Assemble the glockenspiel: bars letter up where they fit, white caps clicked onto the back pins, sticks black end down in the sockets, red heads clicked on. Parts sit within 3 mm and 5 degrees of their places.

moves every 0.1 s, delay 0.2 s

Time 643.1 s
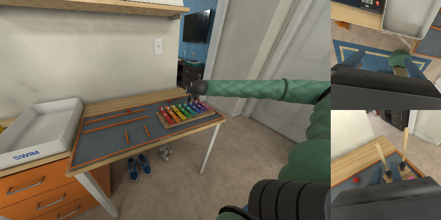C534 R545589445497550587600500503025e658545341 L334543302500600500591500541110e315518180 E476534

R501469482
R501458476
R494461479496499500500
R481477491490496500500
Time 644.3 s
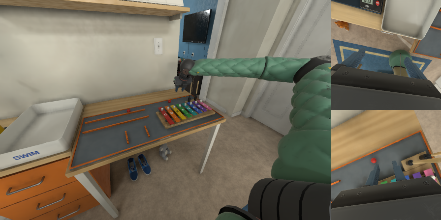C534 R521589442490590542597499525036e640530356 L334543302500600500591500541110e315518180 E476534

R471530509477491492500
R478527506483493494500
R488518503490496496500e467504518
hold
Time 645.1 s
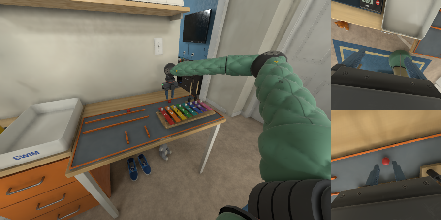C534 R506605447500600500591500541036e609527376 L334543301500600500591500541110e316518180 E476534

R501512500
R501517499
R501516499
R501512500
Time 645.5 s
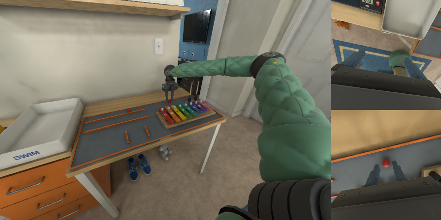C534 R506609447500600500591500541036e609529376 L334543301500600500591500541110e316518180 E476534

R501509500
R501505499
hold
hold
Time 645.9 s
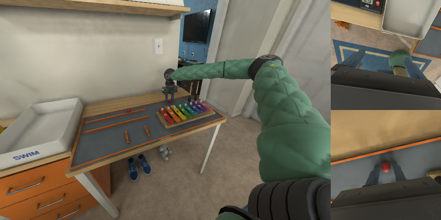C534 R506615447500600500591500541036e609531377 L334543301500600500591500541110e316518180 E476534

R501499500500500500463
hold
hold
hold
hold
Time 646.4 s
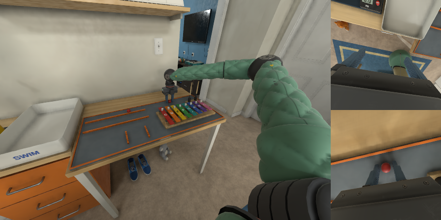C534 R506615447500600500591500541026e609532377 L334543301500600500591500541110e316518180 E476534

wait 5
R501498499
hold
hold
hold
R502492499
R503483499e497495500
R508472499e501490497
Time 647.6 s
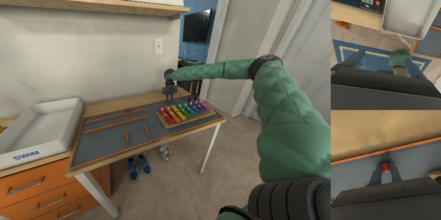C534 R506615447500600500591500541024e609531377 L334543301500600500591500541110e316518180 E476534

R514464498e508489493
R524455498e514489490
R533449498e520489486
R538446498e522489484
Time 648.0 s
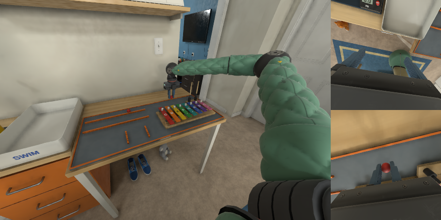C534 R510602446500600500591500541024e612527375 L334543301500600500591500541110e316518180 E476534

R538447497e521490484
R539446497e520490484
R540450497e518492485
R542453498e518495485
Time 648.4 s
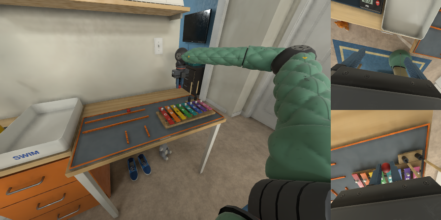C534 R525580446500600500591500541024e623522367 L334543301500600500591500541110e315518180 E476534

R542462498e518499486
R533486498e514504491
R520511498e508509497
R509516499e501506501
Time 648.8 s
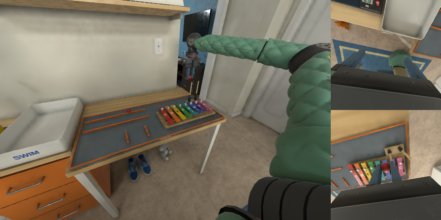C534 R542563445500600500591500541024e633520359 L334543302500600500591500541110e315518180 E476534

hold
hold
hold
hold
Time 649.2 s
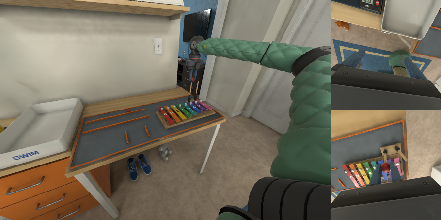C534 R545568445500600500591500541024e636522357 L334543302500600500591500541110e315518180 E476534

hold
R500501499
R500503499
R500504499
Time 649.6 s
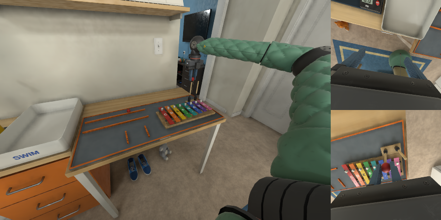C534 R545567445500600500591500541024e636522357 L334543302500600500591500541110e315518180 E476534

R501504499
R501504498
R501505498
R500505499
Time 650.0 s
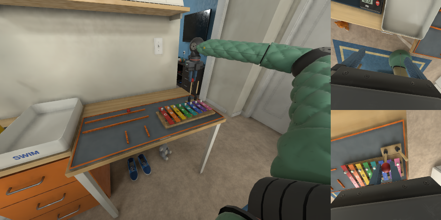C534 R545570445500600500591500541024e636523357 L334543302500600500591500541110e315518180 E476534

R500505499
R500505499
R501506499
R501507500
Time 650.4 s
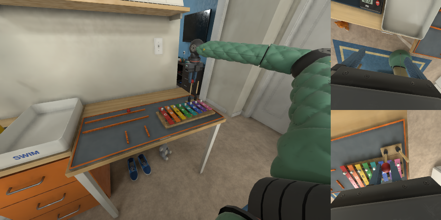C534 R545572445500600500591500541024e637524357 L334543302500600500591500541110e315518180 E476534

R501508500
R501509499
hold
R501504500
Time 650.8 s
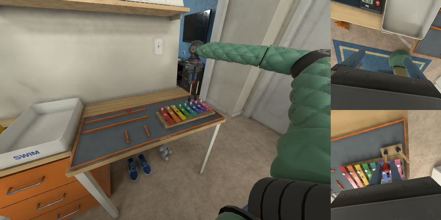C534 R545573445500600500591500541024e637525358 L334543302500600500591500541110e315518181 E476534

R501500500
R501498499
hold
hold
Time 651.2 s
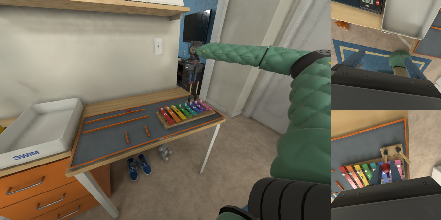C534 R545574445500600500591500541024e637525358 L334543302500600500591500541110e315518180 E476534

R501498499500500500510
R501499499500500500509
hold
hold
R500498499
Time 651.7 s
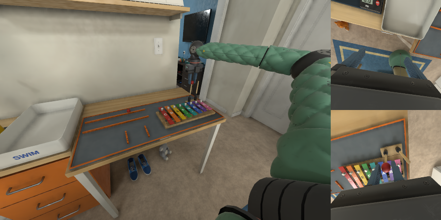C534 R545574445500600500591500541034e637525357 L334543302500600500591500541110e315518180 E476534

R500493499
R500487499
R500478499e493491503
R500471499e493489502
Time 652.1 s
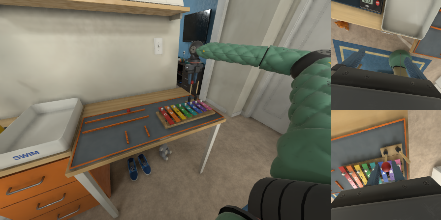C534 R545573445500600500591500541033e637525357 L334543302500600500591500541110e315518180 E476534

R487476495e487487506
R468489490e479488512
R452504486e472490518
R444514483500500500504e469492520
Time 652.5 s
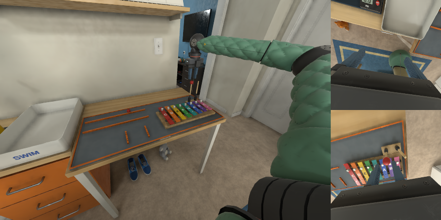C534 R543564444500600500591500541033e635521358 L334543302500600500591500541110e315518180 E476534

R441520482e466494522
R443520482e464495522
R443521482e462496522
R442521482e459497522
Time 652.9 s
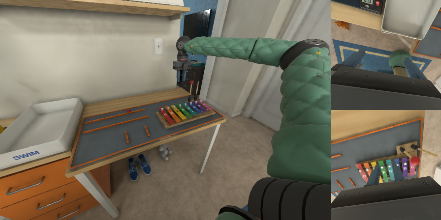C534 R521569438501600500591499541037e624517364 L334543302500600500591500541110e315518180 E476534

R442521482e456498522
R442521482e453499522
R443521482e452500521
R443521483e450501520
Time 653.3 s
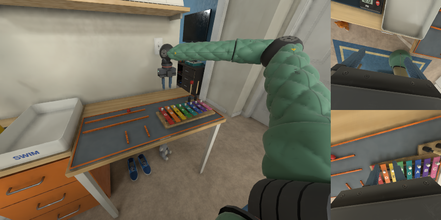C534 R497578431501600500591499541037e609515372 L334543302500600500591500541110e316518180 E476534

R443521483e448504519
R443521483e447505517
R444520482e446506515
R442520482e443507514
